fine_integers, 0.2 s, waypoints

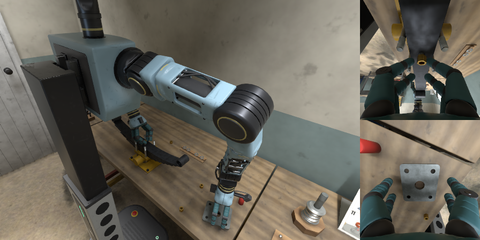R 195 -470 61, 0 1 -100, -93 -37 0, 106, tips 18 -61 131, 19 61 131, -19 61 131, -19 -61 131. L 208 -5 150, 0 -54 -84, 100 -1 0, 21, tips 18 19 132, 19 -19 131, -19 -18 131, -19 17 131. Base. Camera -245 -627 740, 64 56 -52, 66 -75 2
19483,-47024,6062,-25977,17586,72,10581,1850,-6101,13103,1857,6100,13130,-1857,6096,13091,-1857,-6086,13098,20779,-527,14964,19064,18958,-5529,2122,1837,1885,13169,1857,-1857,13055,-1857,-1768,13078,-1857,1733,13067,0,0,0

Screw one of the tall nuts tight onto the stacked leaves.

19485,-47011,6054,-25976,17585,73,10621,1851,-6143,13093,1857,6067,13113,-1857,6119,13085,-1857,-6120,13074,19795,-1397,14944,18986,18987,-5519,2055,1840,1813,13092,1857,-1808,13042,-1857,-1801,13076,-1857,1780,13081,-20,-2,1
